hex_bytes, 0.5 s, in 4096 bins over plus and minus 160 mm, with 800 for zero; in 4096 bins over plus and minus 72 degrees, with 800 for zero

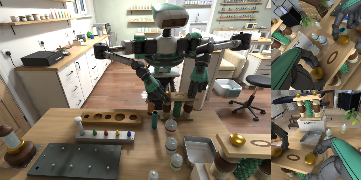R 152 379 572, 70 71 -4, -4 -1 -100, 52, tips 15 13 124, 23 80 126, 7 80 125, -10 43 56, -22 42 51. L 278 361 566, -1 100 1, 39 -1 92, 39, tips 15 -20 124, 24 -73 125, 6 -74 125, -10 -40 65, -21 -39 58. Base. Camera 530, -1 51 86, 100 2 0

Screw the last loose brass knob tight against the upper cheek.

8008008008008008009BA8008008008008008008008008008008008008008008008007F57F081C80E22099C800800800800800800800800800800800800800800800800800800
